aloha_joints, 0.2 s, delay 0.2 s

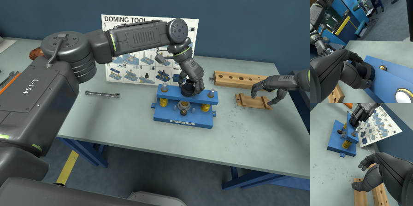R joints 102 72 -111 96 118 -50 -45, 511 -317 133, 0 0 -100, 54 84 0, 40, tips 12 13 105, 20 65 105, 5 66 105, -8 34 56, -18 33 50. L joints 89 13 -93 68 125 -72 -72, 510 -52 140, 0 0 -100, 50 87 0, 45, tips 14 -10 105, 20 -67 106, 6 -68 105, -9 -35 47, -18 -35 43. Torso joints 716. Base. Head 9 53. Camera 126 10 547, 59 10 -80, 16 -99 0
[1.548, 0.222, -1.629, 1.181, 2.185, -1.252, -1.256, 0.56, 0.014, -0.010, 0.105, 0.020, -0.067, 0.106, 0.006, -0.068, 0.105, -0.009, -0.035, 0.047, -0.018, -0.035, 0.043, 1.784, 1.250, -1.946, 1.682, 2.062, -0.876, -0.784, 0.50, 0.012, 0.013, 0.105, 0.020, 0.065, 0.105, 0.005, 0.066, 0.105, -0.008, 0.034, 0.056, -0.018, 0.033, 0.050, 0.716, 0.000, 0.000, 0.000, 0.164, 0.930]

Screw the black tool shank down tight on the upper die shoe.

[1.668, 0.356, -1.801, 1.494, 2.034, -0.821, -0.613, 0.61, 0.014, -0.008, 0.105, 0.021, -0.070, 0.106, 0.006, -0.070, 0.105, -0.009, -0.034, 0.047, -0.018, -0.035, 0.043, 1.781, 1.250, -1.947, 1.684, 2.060, -0.872, -0.784, 0.50, 0.012, 0.013, 0.105, 0.020, 0.065, 0.105, 0.005, 0.066, 0.105, -0.008, 0.034, 0.055, -0.018, 0.033, 0.049, 0.718, 0.000, 0.000, 0.000, 0.164, 0.929]
